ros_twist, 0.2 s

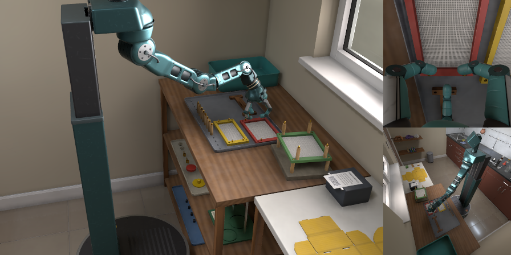R 629 181 35, 0 -4 -100, -88 47 -1, 46, tips 0 -31 136, 27 16 137, -27 16 137. Base. Camera -92 -1473 1056, 21 83 -52, 97 -24 0

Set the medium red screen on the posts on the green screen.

twist: {linear: {x: 0.004, y: -0.003, z: -0.030}, angular: {x: 0.00, y: -0.06, z: 0.00}}
gripper: {position: 0.046}
thumb: {thumb_x: 0.000, thumb_y: 0.000, thumb_z: 0.000}
index: {index_x: 0.000, index_y: 0.000, index_z: 0.000}
middle: {middle_x: 0.000, middle_y: 0.000, middle_z: 0.000}
cmd_vel: {linear: {x: 0.000, y: 0.000}, angular: {z: 0.00}}
